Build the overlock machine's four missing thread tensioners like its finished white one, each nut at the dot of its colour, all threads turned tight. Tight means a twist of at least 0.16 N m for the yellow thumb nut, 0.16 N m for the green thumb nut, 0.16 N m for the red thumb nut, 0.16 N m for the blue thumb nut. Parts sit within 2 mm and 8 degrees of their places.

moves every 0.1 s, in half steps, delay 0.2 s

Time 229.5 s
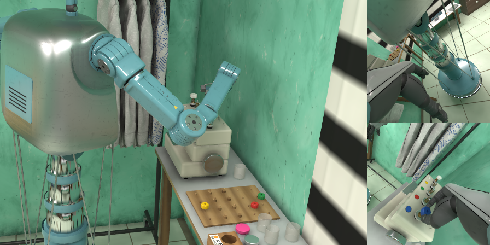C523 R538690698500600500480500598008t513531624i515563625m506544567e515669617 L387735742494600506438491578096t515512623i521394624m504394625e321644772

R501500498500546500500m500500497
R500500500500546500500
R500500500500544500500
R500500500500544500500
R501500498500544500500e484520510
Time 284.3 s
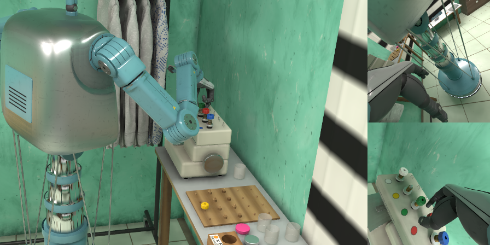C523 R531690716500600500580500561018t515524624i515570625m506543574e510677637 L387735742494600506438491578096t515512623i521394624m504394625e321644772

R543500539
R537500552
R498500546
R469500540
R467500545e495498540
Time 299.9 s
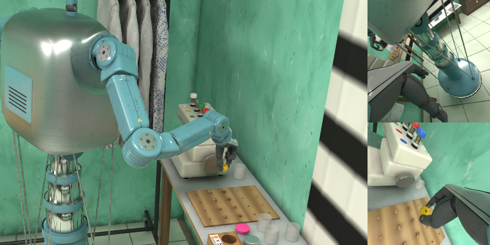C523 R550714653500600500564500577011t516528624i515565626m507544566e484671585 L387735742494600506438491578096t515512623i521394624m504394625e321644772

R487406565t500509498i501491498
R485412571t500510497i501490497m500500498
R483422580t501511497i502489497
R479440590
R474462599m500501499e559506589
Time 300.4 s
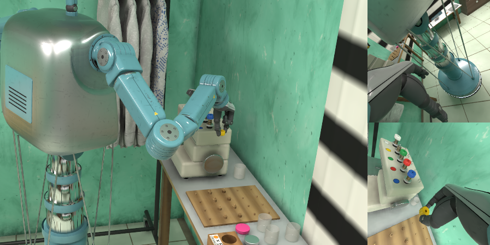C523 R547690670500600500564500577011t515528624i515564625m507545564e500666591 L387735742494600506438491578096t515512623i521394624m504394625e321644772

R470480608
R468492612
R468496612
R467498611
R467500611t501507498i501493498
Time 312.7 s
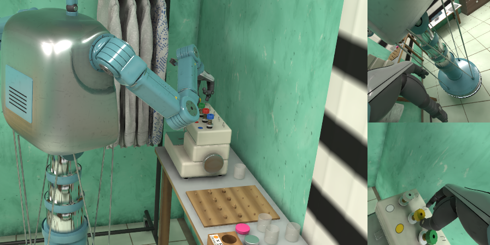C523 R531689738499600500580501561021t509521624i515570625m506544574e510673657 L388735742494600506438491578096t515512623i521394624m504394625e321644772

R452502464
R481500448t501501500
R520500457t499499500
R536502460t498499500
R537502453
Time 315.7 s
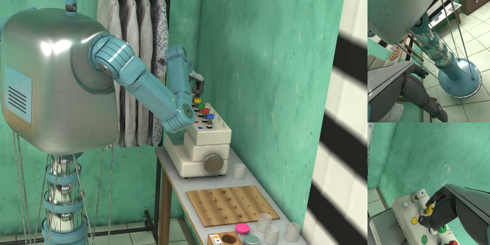C523 R523689736499600502579499562019t517525624i517573626m506544574e508676656 L387735742494600506438491578096t515512623i521394624m504394625e321644772

Ri499495499
R500500503i500499500
hold
hold
hold
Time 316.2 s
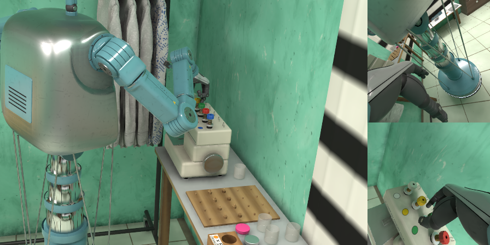C523 R527690729500600500580500561017t516524624i515569625m506544574e510676649 L387735742494600506438491578096t515512623i521394624m504394625e321644772

hold
R529500527
R550500550
R522500552
R478502542
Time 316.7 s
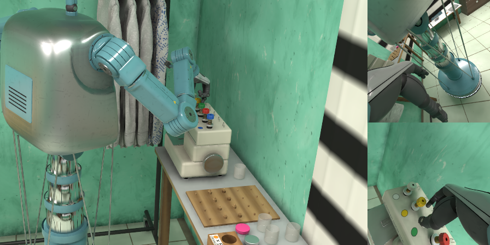C523 R529690731500600500580500561018t516524624i515570626m506544574e510675651 L387735742494600506438491578096t515512623i521394624m504394625e321644772

R464500540
R467500545t509502501
R468500528t513506501
R474500494t511510500
R493500465t502503500
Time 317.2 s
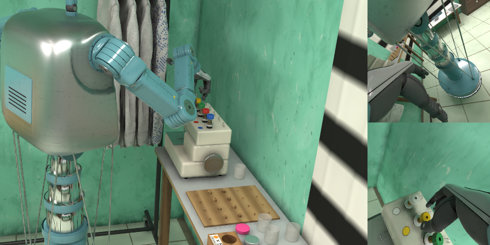C523 R528690742499600500579501561025t509517625i515570626m506544574e508673661 L387735741494600506438491578096t515512623i521394624m504394625e321644772

R515500460500494500500t498500500e518500460
R517502477500458500500
R509502492500418500500
R503500497500398500500
R501498498500394500500
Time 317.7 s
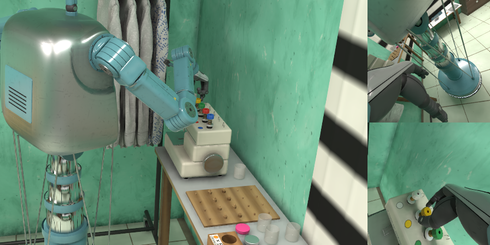C523 R527690737500600500572500570017t516524625i515570626m506544574e511674654 L387735742494600506438491578096t515512623i521394624m504394625e321644772

R500498500500394500500
R500498503502394501500
R500498503500394503500
R502498501500394500500
R499500502500394500500
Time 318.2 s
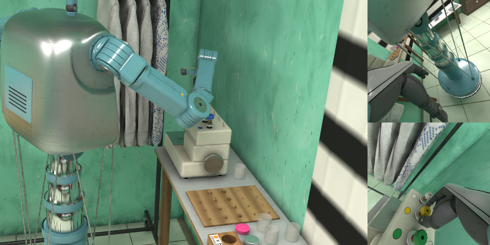C523 R527690737500600499486501599018t516524625i515570626m506544574e519665648 L387735742494600506438491578096t515512623i521394624m504394625e321644772

R499500502502400501500
R500498500502436501500
R500498500500476500500
hold
hold
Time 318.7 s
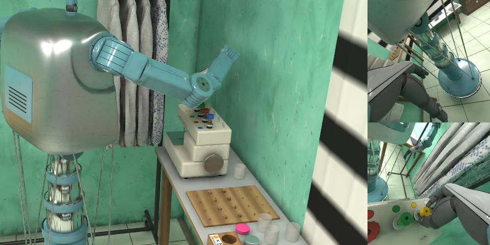C523 R527690737499600500418500558018t516524625i515570626m506544574e521654664 L387735742494600506438491578096t515512623i521394624m504394625e321644772

hold
Rt500507500i500494500
hold
Ri500494500
Rt499501499i500493499
Rt500512496i501488496m500500499
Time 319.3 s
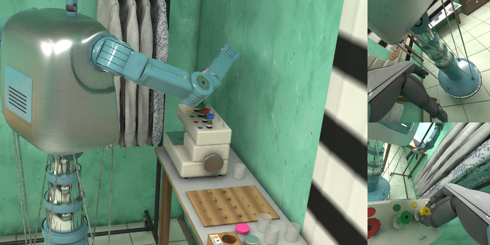C523 R527690737500600499416500554012t516528625i515566626m506544574e521654665 L387735742494600506438491578096t515512623i521394624m504394625e321644772

Rt502524492i504478492m500500497
Rt504533486i506470486
Rt504532487i505471487m500500497
R500500500500516500500m500500497
R501502498500544500500m500500497
R500504497500566500500m500500497
R501502498500574500500
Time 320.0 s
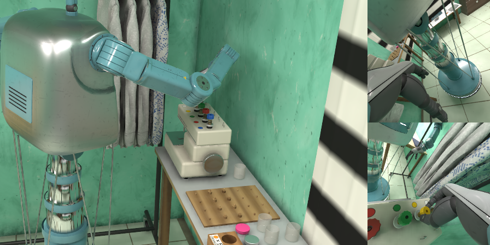C523 R527690737500600499417500555008t515530624i516563625m506544571e521655663 L387735742494600506438491578096t515512623i521394624m504394625e321644772

R502502501500576500500t509531487m500500497
R502502501500576500500
R503502500500570500500t512531487m500500497e489530467
R503502500500560500500
R503502500500544500500t513531487m500501498
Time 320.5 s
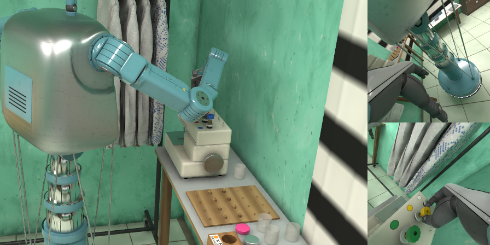C523 R527690737500600499468500595008t509531624i517563625m506544566e520663650 L387735742494600506438491578096t515512623i521394624m504394625e321644772

R503502500500530500500
R503502500500520500500t515531487m500501499
R500500500500500500500
hold
Rt517531487
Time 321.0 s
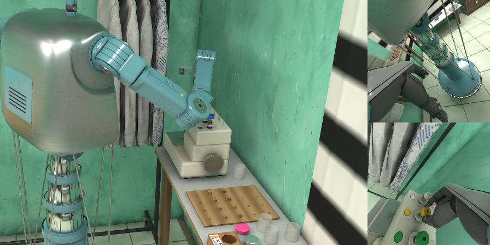C523 R527690737499600500504500600008t508531624i518563625m506545563e518667646 L387735742494600506438491578096t515512623i521394624m504394625e321644772

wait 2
Rt515530488
Rt508515496i500486496
Rt500499500i500501500
hold
Rt501499500i501501500
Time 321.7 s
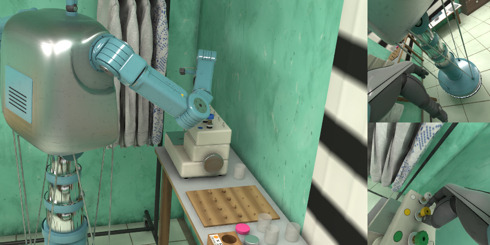C523 R527690737499600500500500600009t509530624i517563626m506545563e518667647 L387735742494600506438491578096t515512623i521394624m504394625e321644772

Rt501498500i500502500
Rt501497500i500503500
Rt504493500i499506500m500499504
Rt505495500i498506499m500498507
Rt505498500i498502499m500498508
Ri498499500m500500506
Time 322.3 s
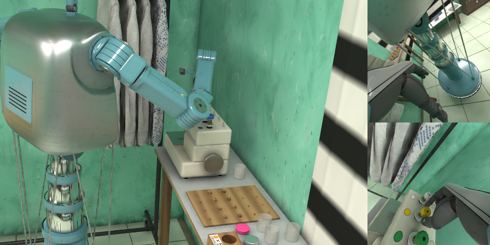C523 R527690737499600500501500600016t510526624i518568626m506545564e518667647 L387735742494600506438491578096t515512623i521394624m504394625e321644772

R500484500500510500500m500501504
R500458500500526500500m500500502
R503440481500538500500m500500502
R506436453500540500500
R509450421500540500500
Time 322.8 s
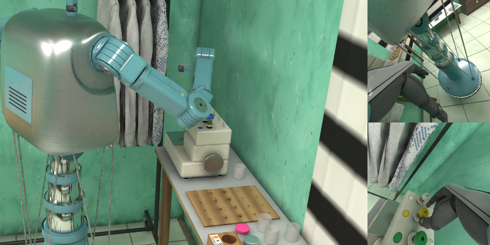C523 R527686737499600500509500600018t514523624i515570626m506544573e519666647 L387735742494600506438491578096t515512623i521394624m504394625e321644772

R511468402500540500500
R511480394497540500500
R512482393497540500500
R511484400499538502500
R511488410499536502500
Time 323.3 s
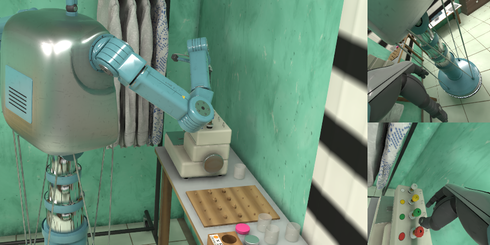C523 R529674717500600501545499589018t514524624i515570626m506543574e521664633 L387735742494600506438491578096t515512623i521394624m504394625e321644772

R508490426497524500500
R505492444497508500500
R505494463499498502500
R504496477500496500500
R502498486
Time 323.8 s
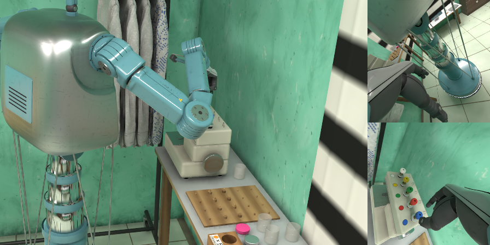C523 R532671696500600500565500576018t514524624i515570626m506543574e520661614 L387735742494600506438491578096t515512623i521394624m504394625e321644772

hold
hold
hold
hold
hold
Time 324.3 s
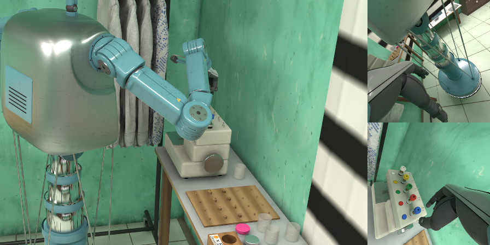C523 R532670692500600500564500577018t514524624i515570626m506543574e519659610 L387735742494600506438491578096t515512623i521394624m504394625e321644772

hold
hold
hold
hold
hold
